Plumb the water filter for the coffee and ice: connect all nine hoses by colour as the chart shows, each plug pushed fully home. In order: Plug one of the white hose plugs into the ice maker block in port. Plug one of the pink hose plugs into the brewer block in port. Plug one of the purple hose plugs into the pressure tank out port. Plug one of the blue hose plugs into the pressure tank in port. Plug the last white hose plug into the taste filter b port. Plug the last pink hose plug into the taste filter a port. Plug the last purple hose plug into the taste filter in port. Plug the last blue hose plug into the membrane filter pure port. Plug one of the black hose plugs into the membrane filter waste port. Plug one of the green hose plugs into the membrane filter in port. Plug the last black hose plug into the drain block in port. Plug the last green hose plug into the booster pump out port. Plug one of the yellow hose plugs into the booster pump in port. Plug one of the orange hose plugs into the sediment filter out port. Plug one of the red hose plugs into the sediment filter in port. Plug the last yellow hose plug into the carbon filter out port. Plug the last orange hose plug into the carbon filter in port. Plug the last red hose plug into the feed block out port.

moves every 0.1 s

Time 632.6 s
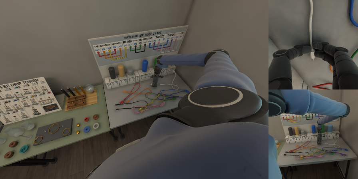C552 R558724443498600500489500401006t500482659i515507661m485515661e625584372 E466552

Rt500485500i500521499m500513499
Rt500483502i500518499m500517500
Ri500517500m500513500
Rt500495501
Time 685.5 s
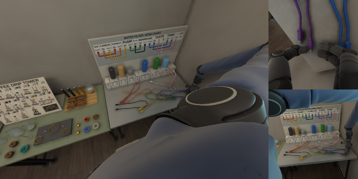C552 R651724396496598479529521593026t500475659i515523660m485523660e658551343 E466552

R502498509500494500500
R502498509500494500500
R502498509500494499500
R502498509500494499500
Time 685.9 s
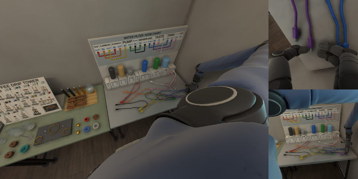C552 R653724401499598479519521596026t500475659i515523660m485523660e656554346 E466552

R501499508500494500500
R501499504
R500498501
hold
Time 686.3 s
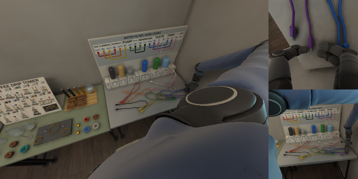C552 R653724403499598479515521597026t500475659i515523660m485523660e656555347 E466552

hold
hold
hold
hold
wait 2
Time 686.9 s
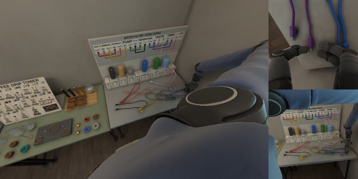C552 R653724403499598479515521597026t500475659i515523660m485523660e656555347 E466552

hold
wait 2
R500496499
R500494499
R500493498
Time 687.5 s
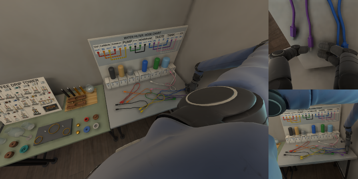C552 R653723403499598479515521597026t500475659i515523661m485523660e656555346 E466552

R499493498
R499492499
R499494499501499500500
R497496498503496500500
